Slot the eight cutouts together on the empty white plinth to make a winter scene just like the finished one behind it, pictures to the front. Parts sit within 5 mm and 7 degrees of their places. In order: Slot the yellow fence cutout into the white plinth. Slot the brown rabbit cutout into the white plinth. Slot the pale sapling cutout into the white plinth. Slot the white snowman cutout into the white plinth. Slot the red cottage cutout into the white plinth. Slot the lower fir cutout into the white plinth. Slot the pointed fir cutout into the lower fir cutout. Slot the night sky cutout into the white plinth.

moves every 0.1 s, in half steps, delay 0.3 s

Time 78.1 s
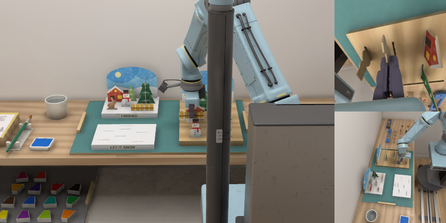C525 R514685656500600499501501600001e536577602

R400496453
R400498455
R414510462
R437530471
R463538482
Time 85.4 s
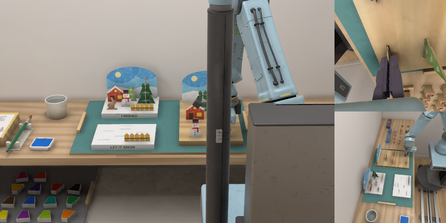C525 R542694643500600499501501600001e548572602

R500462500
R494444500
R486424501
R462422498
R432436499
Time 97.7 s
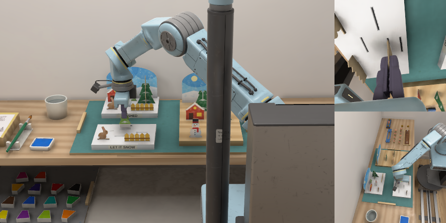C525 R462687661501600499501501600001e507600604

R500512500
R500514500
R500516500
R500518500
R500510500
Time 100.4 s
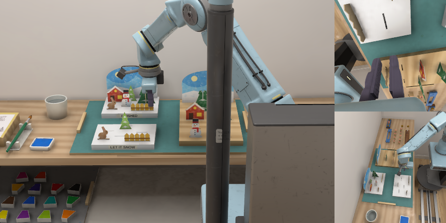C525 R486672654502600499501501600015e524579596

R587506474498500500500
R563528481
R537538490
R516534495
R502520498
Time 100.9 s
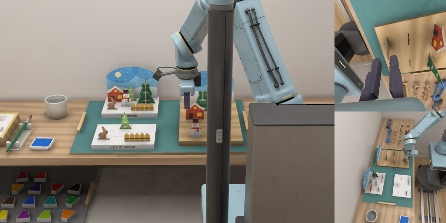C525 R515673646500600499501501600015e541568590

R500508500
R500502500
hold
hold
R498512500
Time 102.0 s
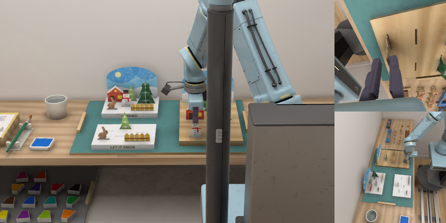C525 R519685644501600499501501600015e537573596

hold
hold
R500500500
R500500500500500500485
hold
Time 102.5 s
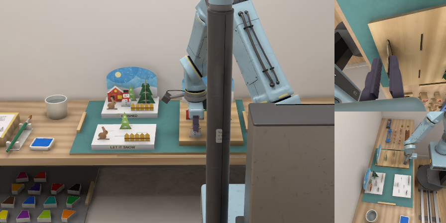C525 R518689644501600499501501600015e536574597

hold
hold
hold
hold
hold
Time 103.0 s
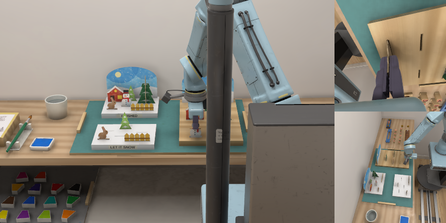C525 R518689644501600499501501600002e536574597

R500490500
R500480500
R500468500
R494460500
R470454503
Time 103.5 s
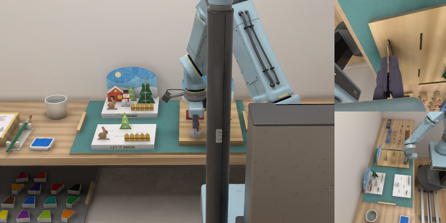C525 R518688644501600499501501600001e537573597

R440458505
R414476506
R400492507
R393500509
R394500507
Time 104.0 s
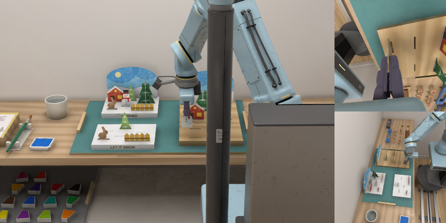C525 R507677644501600499501501600001e534571591

R394500507
R393500509
R395500509
R400502507
R420520506
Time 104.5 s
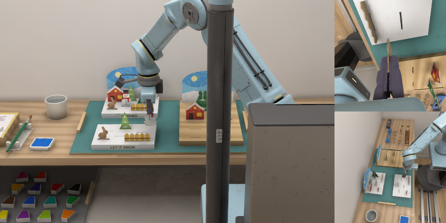C525 R477677647501600498501502600001e519581593

R446538506
R472540503
R492528500
R502514500
hold
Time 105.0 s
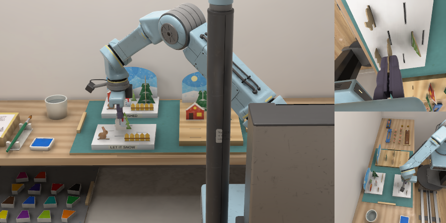C525 R459682648501600499501501600001e508592596

hold
hold
R502504500
R500508500
R500510500500502500500
R500512500
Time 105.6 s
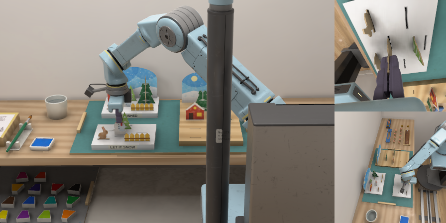C525 R458685648501600499501501600001e507594596

R500512500
R500512500
R500514500
R500510500
R500506500
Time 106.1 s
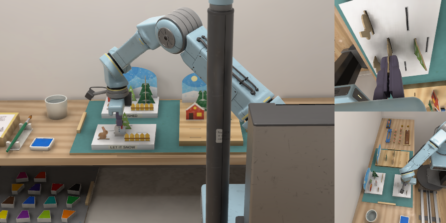C525 R458688648501600499502501600001e506595597

hold
hold
R500502500500500500510
R500502500500500500509
hold
hold
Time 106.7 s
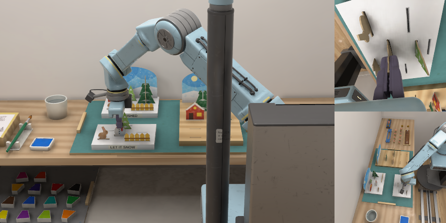C525 R458689648501600499502501600005e505596597

R500494502
R500486504
R502468506
R502446506
R514436509
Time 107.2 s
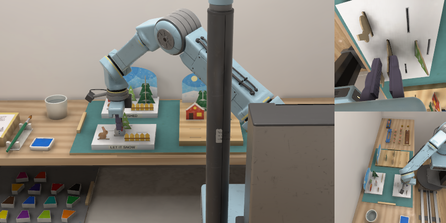C525 R458689648501600499502501600015e505596597

R535438516
R561454527
R580478536
R590494540
R592496542e551478524
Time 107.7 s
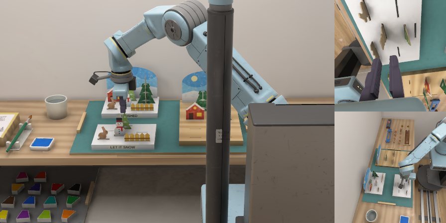C525 R466673652501600499502501600015e513588596

R592496540
R592496540
R592498540
R592496542
R592496540
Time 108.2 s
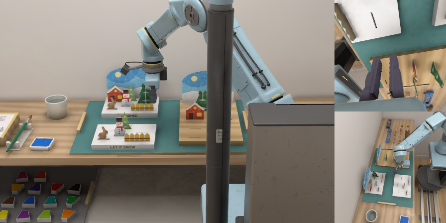C525 R491672664501600499502501600015e526582602

R590498540
R577510534
R555530525
R527538513500498500500
R510532504
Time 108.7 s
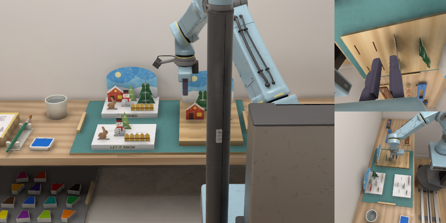C525 R515672675500600499502501600015e537580608

R502520500
R500508500
R500502500
hold
hold
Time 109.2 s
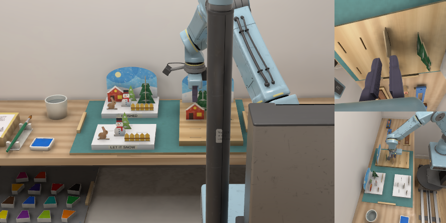C525 R519679676500600499501501600015e538583611

R500512498
R502524496
R500536496
R500540496
R500534496
R500524498
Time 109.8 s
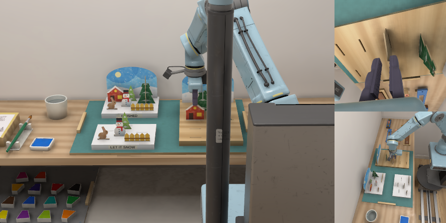C525 R519682676500600499501501600015e537584612

R500512498
hold
hold
R500500500
R500500500500500500485
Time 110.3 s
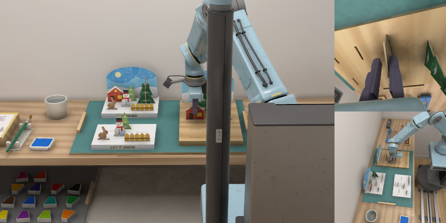C525 R519689675501600499501501600015e536587615

hold
hold
hold
hold
hold
hold
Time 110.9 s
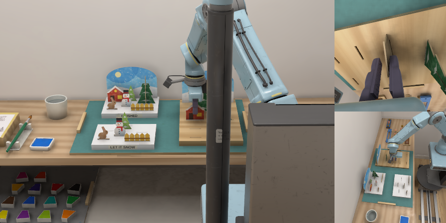C525 R519689675500600499501501600012e536587614

hold
hold
R500492500
R500480500
R500468500
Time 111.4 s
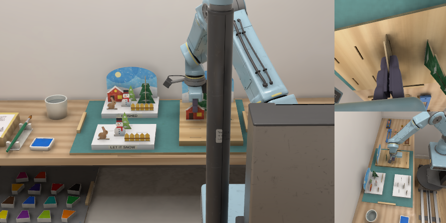C525 R519689675500600499501501600001e536586614

R496460498
R474452493
R449448488
R423460482
R407474480
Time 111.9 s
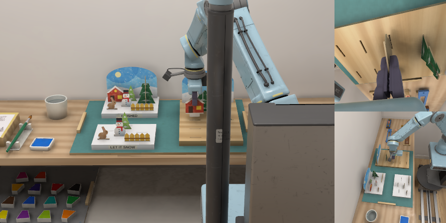C525 R518681675500600499501501600001e537584612

R399484475
R399484475
R399484475
R401484477
R399482477
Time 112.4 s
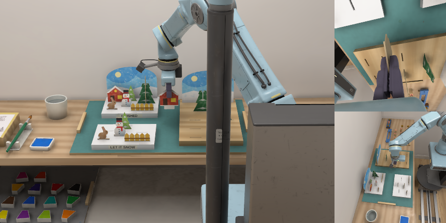C525 R495673669501600499501501600001e528583605

R401484477
R399488475
R401496475
R411524478
R425552483
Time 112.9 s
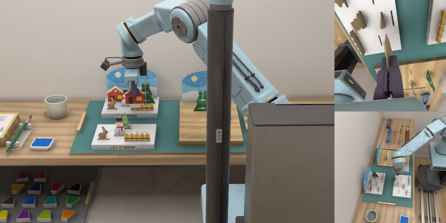C525 R465668662501600499501501600001e512592601

R452568492
R478566495
R496550500
R500530500
R502516500
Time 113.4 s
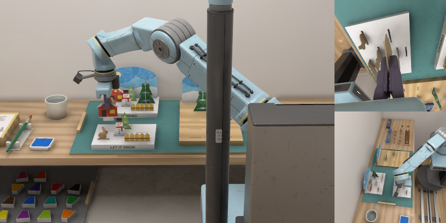C525 R448681658501600499501501600001e502605602

hold
R500500500
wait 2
R500502500500502500500
R500504502
R500508500
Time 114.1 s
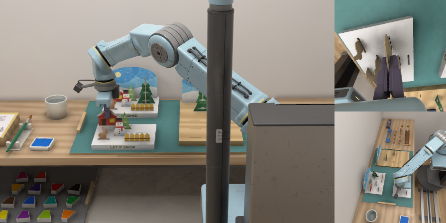C525 R448685658501600499501501600001e501606603

R500512500502500500500
R500512500
R500512500
R500512500
R500510500
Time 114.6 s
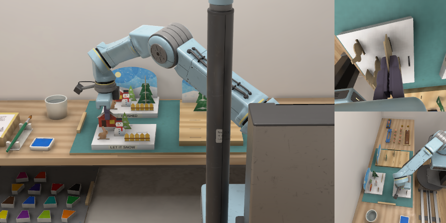C525 R448687658501600499502501600001e500607603

hold
R500502500
hold
hold
R500500500500500500510
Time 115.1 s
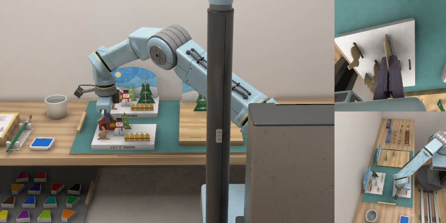C525 R448689658501600500502500600001e500608603

R500500500500500500509
hold
hold
R500494502
R500484504
R500464506e512488505
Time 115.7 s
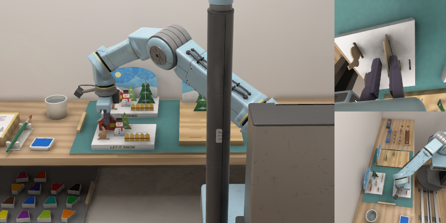C525 R448689658501600500502500600015e500608603

R502438506
R519430513
R549440522
R577462534
R592480540
